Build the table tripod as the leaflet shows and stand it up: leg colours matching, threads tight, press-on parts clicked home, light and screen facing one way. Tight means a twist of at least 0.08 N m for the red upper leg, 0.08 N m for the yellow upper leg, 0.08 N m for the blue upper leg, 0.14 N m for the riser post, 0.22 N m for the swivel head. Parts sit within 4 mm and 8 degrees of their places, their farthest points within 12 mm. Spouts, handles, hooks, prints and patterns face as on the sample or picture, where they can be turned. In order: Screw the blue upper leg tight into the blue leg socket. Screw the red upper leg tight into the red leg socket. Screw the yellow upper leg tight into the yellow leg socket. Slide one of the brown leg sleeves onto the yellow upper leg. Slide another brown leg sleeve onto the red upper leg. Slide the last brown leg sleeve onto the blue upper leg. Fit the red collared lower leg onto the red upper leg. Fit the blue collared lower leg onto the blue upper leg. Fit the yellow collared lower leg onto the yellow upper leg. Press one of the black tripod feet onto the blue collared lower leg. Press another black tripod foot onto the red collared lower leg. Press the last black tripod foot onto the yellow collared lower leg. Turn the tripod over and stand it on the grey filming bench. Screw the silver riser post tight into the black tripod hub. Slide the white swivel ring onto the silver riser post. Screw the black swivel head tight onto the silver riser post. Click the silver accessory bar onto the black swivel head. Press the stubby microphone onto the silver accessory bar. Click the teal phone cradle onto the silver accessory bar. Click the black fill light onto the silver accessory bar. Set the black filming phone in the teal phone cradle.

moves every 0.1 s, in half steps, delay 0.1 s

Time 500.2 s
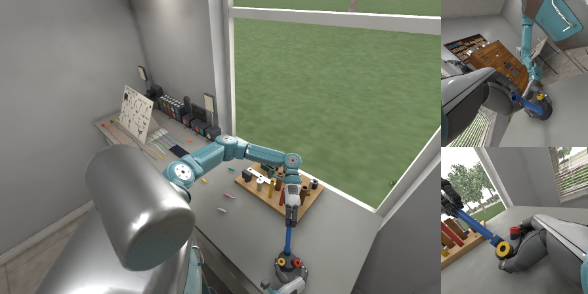C541 R551711325505536593600500494060t516508624i524584625m506582625e501673218 L553680348496587451524549584009t517465624i525441625m506441625e496645416

L500502494499604446500
L501500496499604443500e573482431
L501500496499606443500e558464445
L500500494500606445500e545450460
L498500496500604445500e532450475
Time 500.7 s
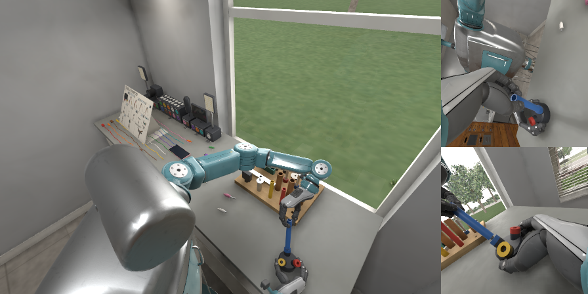C541 R551711325505536593600500494060t515508624i524584625m506582625e501673218 L553680347495588453597516519009t516465624i524442625m506441625e516642399

L498502496500598448500e518450489
L498502499500578457500
L500502497499554470500
L501502498500528484500
hold
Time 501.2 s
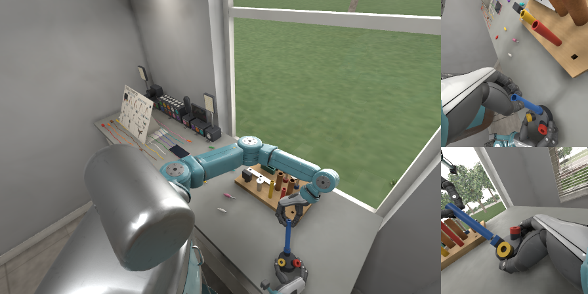C541 R551711325505536593600500495060t515508624i524584625m506582625e500673218 L553680347496589455585479452009t516465624i524442625m506441625e520633396

hold
Lt499491498i498505498m500504499
Lt500498500i500501500m500501500
Lt500501500i500499500m500499500
Lt500501500i500499500m500498500
Lt500502500i500499500m500498500
Lt500502500i500498500m500497500
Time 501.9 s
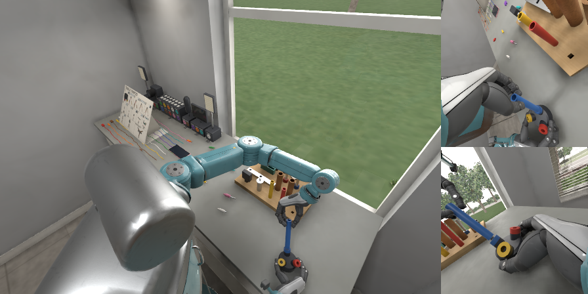C541 R551711325505536593600500495060t515508624i524584625m506582625e501673218 L553680347496589455584479450013t517467625i525439625m506439625e520633396

L500500500t500507500i500493500m500493500
Lt499507500i499492500m500493500
hold
Li499498500
hold
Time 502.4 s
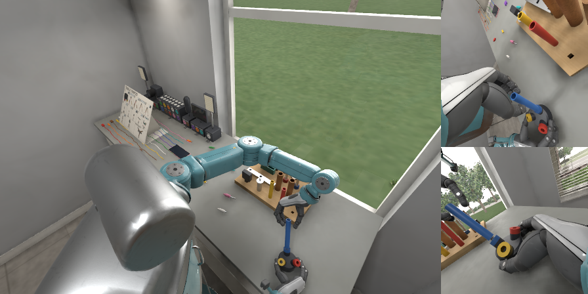C541 R551711325505536593600500495060t515508624i524584625m506582625e501673218 L553680347496589455584479450027t516474625i524431626m506432625e520633396

Li500501500
hold
Rt501520498i500490499
L500500500502494504500
L500500500501476514500
L502502501502454525500e501504498
Ri500491500m499492499 L503502503501428538500
Rt501519499 L502500504502408547500
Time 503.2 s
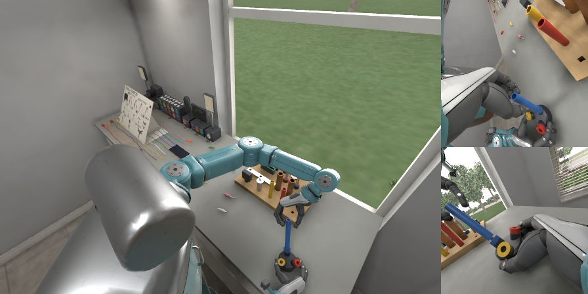C541 R551711325505536593600500495060t515508624i524584625m507582625e501673218 L553680347495589455593488466028t516475625i524432626m506432625e520633396

L499500504502402552500e476518527
Rt501520498i499490499 L499502504502402552500
Rt501522498i499489499m500490498 L500502503502400552500
Rt502524497i499488499 L497502503502400552500e441510563
L496500505502402552500
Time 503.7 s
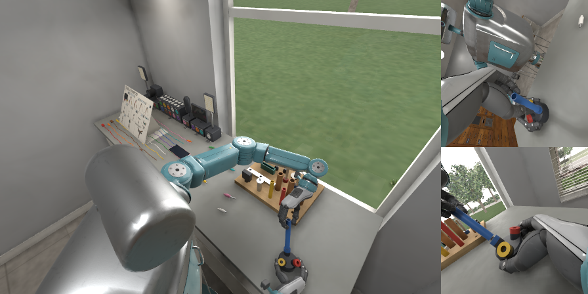C541 R551711325505536593600500495060t515508624i524584625m506583625e501673218 L553680347495588453580532551028t516475625i524432626m506431625e513638404

L497500503502402552500
Rt501522497i499489499 L496500502504400551500
Rt501521498m499491498 L496500502504402551500e416468557
Rt501520498i499490499 L496498499502406549500
Rt502519499m500492499 L496500499503412545500
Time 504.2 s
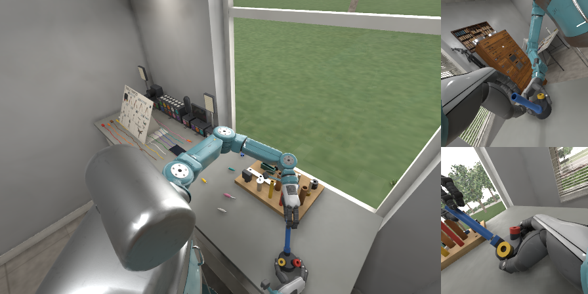C541 R551711325505536593600500495060t515508624i524584625m506583625e501673218 L553680348496588452488547587028t516475625i524432626m506431625e492635421

Rt502518499i499491500 L496500499503430537500
L498498499501448527500
Rt502522498i499489500m500491499 L498498499502456523500
Rt502524497i499488499m499489498 L497498497502458523500
Rt502526497i499487499 L497498497502458523500
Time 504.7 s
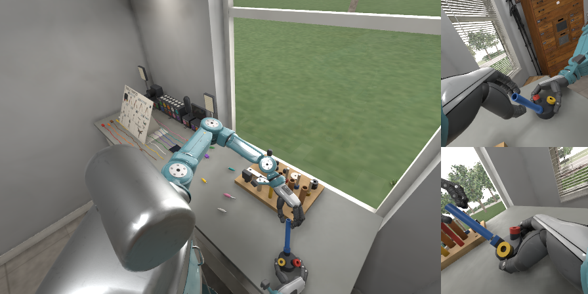C541 R551711325505536593600500495060t515508624i524584626m506583625e501673218 L552680348497588452427531561028t516475625i524432626m506431625e480629426

L500498497502460523500
Rt502525497 L501498498500460521500
Ri499488499 L500500500502458523500
L500500500502458523500
L501500498502448528500
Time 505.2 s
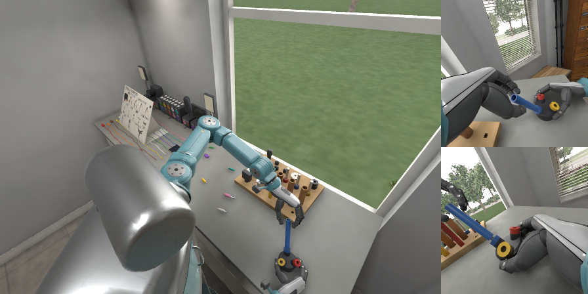C541 R551711325505536593600500495060t515508624i524584626m506582625e501673218 L552680348497588453405512529028t516475625i524432626m506431625e479627427

Rt502524497 L503500500503432537500e536492489
L503498500503418542500
L504496498502408547500
L503500497502404552500t499495500i500504500m500504500
L503500500504402554500t499494500i500505500m500505500
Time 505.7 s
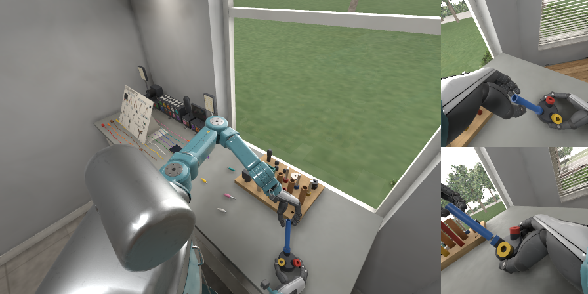C541 R551711325505536593600500495060t515508624i524584626m506582625e501673218 L552680348498588453405483473028t516475625i524432626m506431625e490626423

Rt502522498i499489499m500490498 L501500498504406554500t500494500i500506500m500505500
Rm500491498 L500500497503422542500t500495500i500505500m500505500
L498500499502446531500t501488496i499506498m500506498
Rt502523497m500490498 L498500499501472517500t500498500i500502500m500503500
L500500500
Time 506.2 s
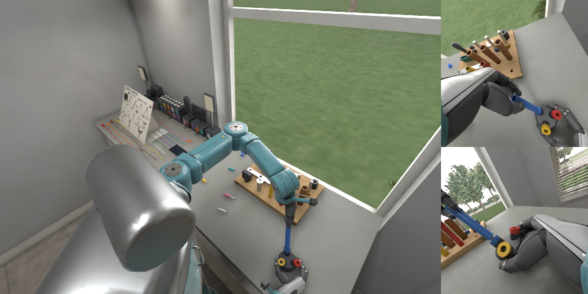C541 R551711325505536593600500495060t515508624i524584626m506582625e501673218 L553679348497588453471455416012t515467624i523440625m506439625e509625410

Lt500497499i500501500m500502499
Lt501489497i499504499m500504498
Rt502521498m500491499 L500502500498504499500t501493498i500502499m500503499
Rt501520498i500490499 L500502500499522489500t501496499m500502499e485494514
Rt501519499m500492499 L500500500498544475500t500497499i500501499
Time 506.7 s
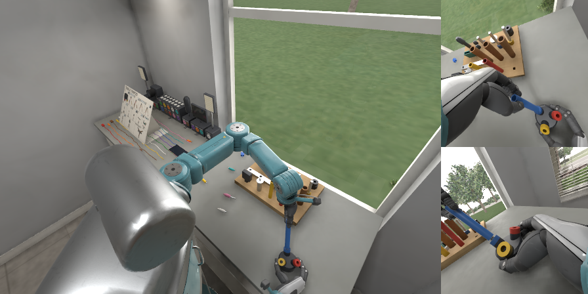C541 R551711325505536593600500495060t515508624i524584626m506582625e501673218 L553679348497588453474454415011t515466624i523440625m506439625e509625410

L500500500496570462500t500498499m500501499
Rt501518499i499491500 L498500499496590452500
Rt501520498i499490499 L497500500496598446500t500494498m500502499
Rt501524497i499488499m499490498 L497500500495598448500t500490497i499504499m500504499
Rt502526497i499487499m499489498 L499500502496590452500t500485495i499506498m500507497
